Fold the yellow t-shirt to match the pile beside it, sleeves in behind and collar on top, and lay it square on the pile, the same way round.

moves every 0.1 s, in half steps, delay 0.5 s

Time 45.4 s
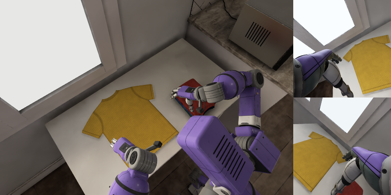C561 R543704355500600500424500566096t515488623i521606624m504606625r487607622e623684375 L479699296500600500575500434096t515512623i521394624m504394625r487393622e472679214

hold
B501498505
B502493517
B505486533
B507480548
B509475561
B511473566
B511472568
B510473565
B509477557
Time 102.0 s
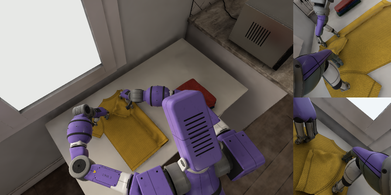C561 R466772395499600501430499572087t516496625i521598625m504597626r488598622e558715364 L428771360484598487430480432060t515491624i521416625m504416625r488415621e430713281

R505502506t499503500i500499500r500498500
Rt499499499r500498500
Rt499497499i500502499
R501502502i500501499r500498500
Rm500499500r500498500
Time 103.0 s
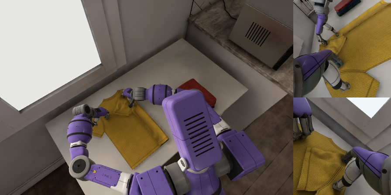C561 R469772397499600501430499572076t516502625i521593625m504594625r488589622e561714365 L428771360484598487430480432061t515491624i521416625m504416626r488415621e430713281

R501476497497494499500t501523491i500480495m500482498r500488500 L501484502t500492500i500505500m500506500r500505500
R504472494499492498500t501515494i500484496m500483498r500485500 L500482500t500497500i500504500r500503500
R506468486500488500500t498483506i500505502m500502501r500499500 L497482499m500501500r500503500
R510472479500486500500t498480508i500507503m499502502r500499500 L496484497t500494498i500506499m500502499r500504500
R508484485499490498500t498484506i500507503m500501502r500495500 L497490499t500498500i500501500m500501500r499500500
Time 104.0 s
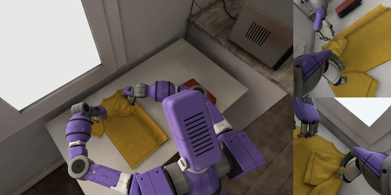C561 R471763394500600500423500564025t515529624i521567625m504571625r488574622e565709367 L428765360484598487430479432020t515471624i521436625m504434625r487435621e430711281

R510490479500492500500m500498500 L493496495501500497500
R514488471500488500500 L488494493503500496500
R517484462500484500500 L484494490503500496500
R518482455498482501500 L483492488503500496500
R518482451498482501500 L484492490503500496500
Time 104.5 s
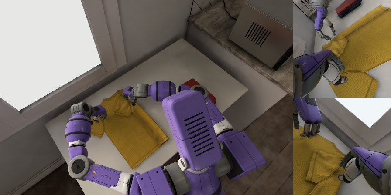C561 R472762392501600500421500562023t515528624i521566626m504566625r488567622e566709368 L427765360484598487430479432023t515472625i521435625m504434626r488434622e430711281

R520484450500482500500 L482492491503500496500
R518484446499482498500 L481492489503500496500
R517486445497480499500 L483494488503500496500
R515486441498480501500 L483494488503500496500
R513488436500478500500 L484494490503500496500
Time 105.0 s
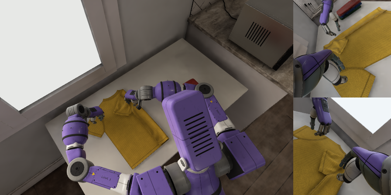C561 R476758382500600500413500550023t515528624i521566626m504566625r488567622e573707370 L424763358487599490429483431023t515472625i521435625m504434626r488434622e429711278

R512490434499476498500 L484494490503500496500
R510492430499476498500 L484496490503500496500
R508494427498474501500 L484498490503500496500
R507496423498474501500 L485498492503500496500
R507498423499474498500 L485498492
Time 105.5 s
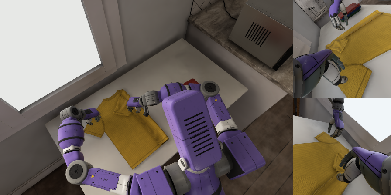C561 R481754366500600501406499533023t515528624i521566626m504566625r488567622e579705372 L419761355490599492429488431023t515472625i521435625m504434626r488434622e428711276

R505500424499474498500 L487500491501500497500
R502502423500474500500 L487500491501500497500
R501504426500474500500 L488502493502500499500
R501506426498474501500 L488502493504500498500
R500508428497474499500 L488502493
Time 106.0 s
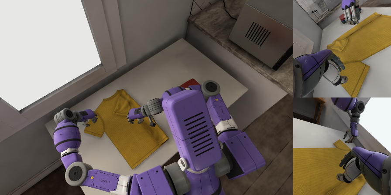C561 R483752347500600500401500510023t515528624i521566626m504566625r488567622e578705372 L415761353494600495428492431023t515472625i521435625m504434626r488434622e428711274

R497512430499474498500 L488502493501500497500
R495512436500476500500 L488504493501500497500
R495514440500476500500 L489506492
R496516442500476500500 L490506494502500499500
R495518445500476500500e470506488 L490506494
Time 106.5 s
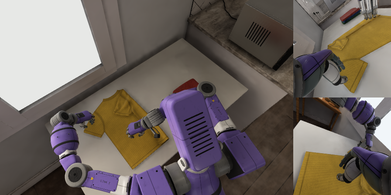C561 R484754326500600500401500486023t515528624i521566626m504566625r488567622e572706370 L412761350496600497428495431023t515472625i521435625m504434626r488434622e428711273

R492520448498476501500e469506486 L489506492503500496500
R491520451498476501500e468510485 L489506492
R491520451500476500500e467514483 L488506495
R492518457500480500500 L491504495502500499500
R493518463500482500500 L493506495
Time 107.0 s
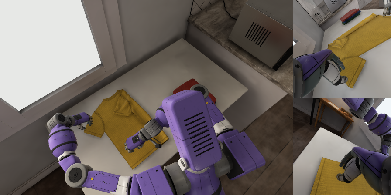C561 R483758310500600500407500464023t515528624i521566626m504566625r488567622e563708367 L409762349497600498428497431023t515472625i521435625m504434626r488434622e428712273

R493514472500486500500 L493504495501500497500
R496510479498490501500 L496502497
R499506489498494501500
L500502500
hold
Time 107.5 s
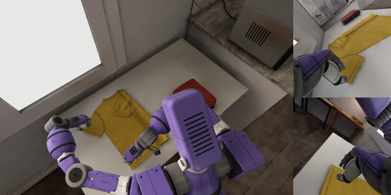C561 R481763298500600500416500445023t515528624i521566626m504566625r488567622e555711363 L406764347499600500428499431023t515472625i521435625m504434626r488434622e428713273

hold
R498502501 L500502500
R498504501 L501504502
R500510500 L503510501
R500512500e504522498 L503512501502500499500
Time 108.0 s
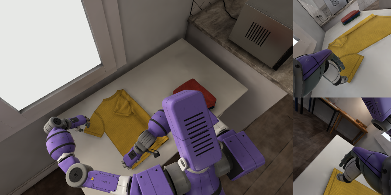C561 R480764295500600500419500441023t515528624i521566626m504566625r488567622e553712361 L406764346500600500428500431023t515472625i521435625m504434626r488434622e428713274

R500514500e505532497 L503514501
R501516502e505530497 L503514501
R500516500e504520498 L503516501
R500514500 L501514502502500499500
R500514500 L503514501
R500514500 L503514501
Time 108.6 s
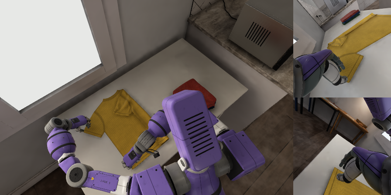C561 R480766295500600499419500441023t515528624i521566626m504566625r488567622e554716361 L406766347501600501428501431023t515472625i521435625m504434626r488434622e428714273

R500514500 L503514501499500498500
R500514500 L503514501501500497500
R500512500e504516498 L500512500
R500508500e505522497 L499508498
hold
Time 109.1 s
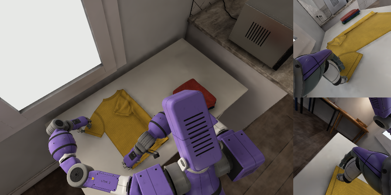C561 R480770295500600500419500441023t515528624i521566626m504566625r488567622e554720360 L407770347501600501428502431023t515472625i521435625m504434626r488434622e429716273

hold
R501504502t500502500i500496500m500497500r500496500 L501506502t500497500i500503500m500503500r500503500
R504504503t500505500i500494500m500495500r500494500 L504506504t500495500i500505500m500506500r500505500
R504504504i500493499r500494500 L507506505i500505500r500505500
R504504504t500504500i500493499m500495500r500494500 L507506505t500495500i500506500m500506500r500505500
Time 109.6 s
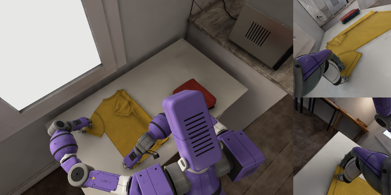C561 R480773295500600499419499441023t515528624i521566626m504566625r488567622e555724360 L407773347502600502428503431022t515472624i521435625m504434626r488434622e429717274

R504504504t500505500i500494500m500495500r500494500 L507504505t500495500i500506500m500506500r500505500
R504504504m500495500r500494499 L508504507t500495500i500506500m500506500r500505500e499494503
R504504504t500505500i500495500m500495500r500494499 L505506506t500495500i500506500m500506500r500505500
R504504504t500505500i500494500m500495500r500494500 L504504504t500494500i500506500m500506500r500505500
Rt500505500i500494499m500495500 L504504503t500494500i500506499m500506500r500505500
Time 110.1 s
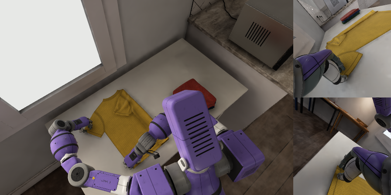C561 R481773295500600500419500441014t515531624i521559625m504561625r488560622e556723360 L408773348502600502428503431013t515468625i521440626m504440626r488439622e429717274

Rt500506500i500494499m500495500r500495500 Lt500493499i500506498m500505499r500505500
Rt500504499m500494499 L500506500t500493499r500505500
R501506502t500509497i499494498m500496498 Lt502485495i499507497m500505497
R501506502500500500500t502522492i498487495m500493496 Lt503473488i498513494m501509495
R501506502t504534485i497481491m501490494 Lt505465482i498518491m501512493
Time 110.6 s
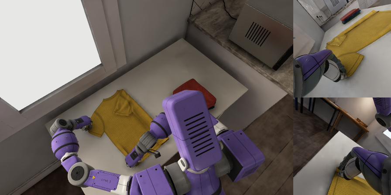C561 R482773296500600500419499441001t515537625i521552626m504554626r488551622e557723361 L410773350502600502428503431000t515462625i521449626m504449626r488447622e429716275

Rt505537482i498479490m501489494 Li497518491
hold
Lm496512493
hold
Ri498478489
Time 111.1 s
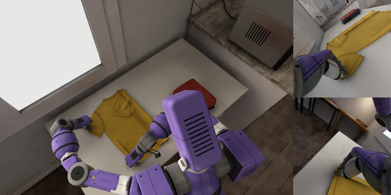C561 R482773296499600499419499441000t515537625i521551626m503551626r488547622e557723361 L410773350502600502428503431000t515459625i522453625m504450626r488453622e429716275

hold
hold
hold
R501504502i497479490 L501498502
R502502504 L504494504498500501500t505470484
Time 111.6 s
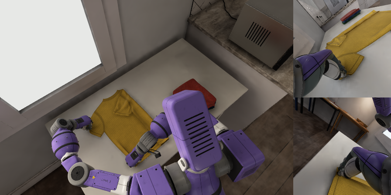C561 R482773296499600499419499441000t513538625i521551626m501551626r488547622e557724361 L410773350502600502428503431000t515458625i522452625m506450626r488453622e429716275

R502500504499500503500 L507490505
R504496503t506536483 L508486507498500501500
R504494503498500501500i497480490 L510480511499500503500
R504490504496500502500 L515476513499500503500
R506488504497500504500m504488494 L517474512497500504500
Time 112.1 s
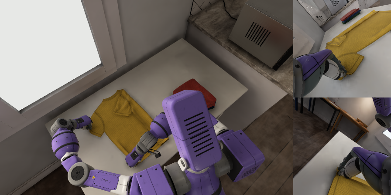C561 R482773296500600499419499441000t513539625i522550625m501551626r488547622e557723361 L410772350502600501428502431000t514456624i522451625m505453625r488453622e429716275

R506490504497500504500 L515472513
R506490504 L516470514499500503500
R506490504497500504500m500486493 L519472515497500504500t501500500i499500500m499497501r500496500
R506488504497500504500i497480490 L519472515
R507490505497500504500 L519472515496500502500t501495499i499503499m499499500
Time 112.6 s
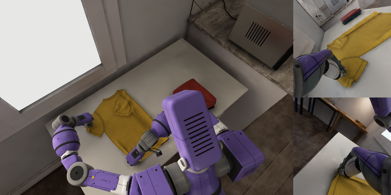C561 R483771297497600497419496441000t512542624i521549625m502552626r488547622e560723363 L414767353500600500428500431000t514456624i522451625m505453625r488453622e429714275

R508490507496500504500 L519474515497500504500t501491497i499505498m499501499
R508490507495500507500 L519474515497502504500t501495498i500503499m499500500
R508490507495500507500 L519474515496502504500t500500499i500501499m500498500
R510492506495500507500 L521474516496500504500
R510494506494500505500 L521478516497500504500t501498499i500502499m500499500
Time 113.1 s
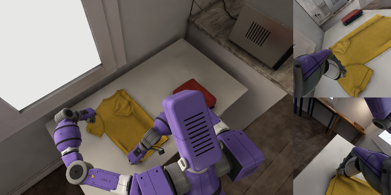C561 R485768298494600495419492441000t514542625i522548625m509553627r488547622e563723364 L418759357497600497428496430000t514458624i521449626m504451625r488449622e429711277

R508494507494500505500 L519478515497502504500t501497499m500501500
R505496506497500504500 L512488510
L504496504
hold
hold
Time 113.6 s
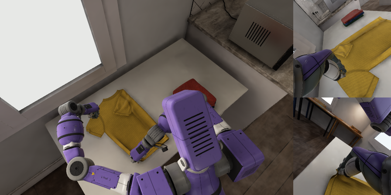C561 R487765300488599490420484442000t514542625i522548625m509553627r488547622e569725366 L423752361493600494428491431000t514458624i522449625m504450625r488449622e429708280

hold
L496504496
L488508490t501502500i500498500m500496500r500496500e497494490
L480512483502498499500t500510501i501490501m500489501r500493500
L476514478503498496500t500516500i500485500m500486501r500489500
L472520476503500496500i499486500m500488500r500492499
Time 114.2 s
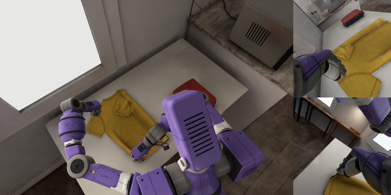C561 R488765301486598489420482442000t514542625i522548625m509553627r488547622e571725367 L425751362492599493428490432000t514458624i522449626m504450625r488449622e430708282

L471520477503500496500i499492500m500492500r500491500
L471522477503500496500r500493500
L472522476503500496500t501501501i499500500
L476522478503500496500
L477522480503498496500
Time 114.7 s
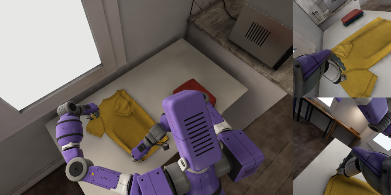C561 R487765301486598489420482442000t514542625i522548625m509553627r488547622e571725367 L420754358494600495428492431021t514471624i522435626m504437626r488439621e429708278

L480524483503498496500
L484526486503500496500
L487526487503500496500
L488526490504500496500
L492526493
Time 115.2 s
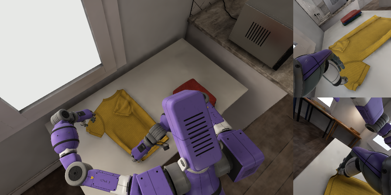C561 R487765301486598489420482442000t514542625i522548625m509553627r488547622e571725367 L413760352497600498428496431027t515474625i521432626m504433626r488432621e428711274

L494524496503500496500
L496524497
L499522498
L500518500
L500516500
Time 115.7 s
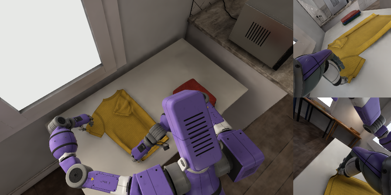C561 R487765301486598489420482442000t514542625i522548625m509553627r488547622e571725367 L409767348501600501428501430027t515474625i521432626m504433626r488432621e428714273

L500510500
L500506500
L500506500
Li501500500
hold
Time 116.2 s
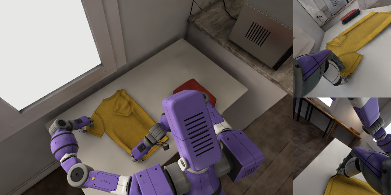C561 R487765301486598489420482442000t514542625i522548625m509553627r488547622e571725367 L409773348502600501428503430027t515474625i521432626m504433626r488432621e429717274

Lt500499499i501500499m500500499
Lt500495500i500504500m500503500r500502500
L504504503t500494500i500505500m500505500r500505500
L507504505
R500500500 L507504505t500494500i500506500m500505500r500505500
L507504505t500495500i500505500m500505500r500505500
L507504505t500494499i500505500m500505500r500505500
L507504505t500494499i500505500m500505500r500505500
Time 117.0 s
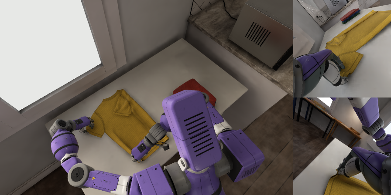C561 R488765301486598489420482442000t514542625i522548625m509553627r488547622e571725367 L409773348502600502428503430023t515473625i521435626m504434625r488433621e429717274

L507504505t500495500i500505500m500505500r500505500
L507504505t500496500i500505500m500504500r500505500
L504504504t500495500i500505500m500504500r500505500
Lt500493499i500505499m500505500r500505500
Lt500497499i500505499m500505500r500505500
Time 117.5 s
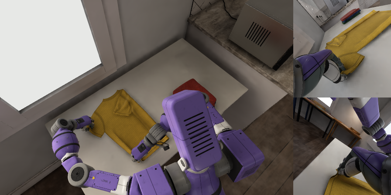C561 R488765301486598489420482442000t514542625i522548625m509553627r488547622e571725367 L411773350502600502428503430006t515465624i521444625m504443625r487441621e429717274

Lt500493498i499503499m500501499r500505500
Lt501481494i498510497m501503498
Lt503468487i498515493m501506496
Lt504461482i498521490m501509495
L500504500
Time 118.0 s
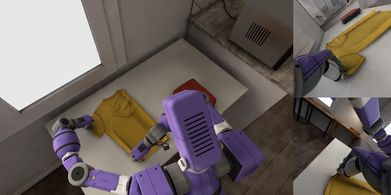C561 R488765301486598489420482442000t514542625i522548625m509553627r488547622e571725367 L412773351502600502428503430000t515464626i522449626m504449626r487449622e429717275

hold
hold
hold
L504498503
L507490505498500501500e499488498
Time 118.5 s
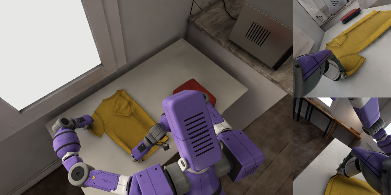C561 R488765301486598489420482442000t514542625i522548625m509553627r488547622e571725367 L412773351502600502428503430000t515462625i521449626m504450625r487453622e429717275

L512478510497500504500
L515468513497500504500
L518466513497500504500
L516468514497500504500
L517468516497500504500
L520468517497500504500
L521468516496500504500
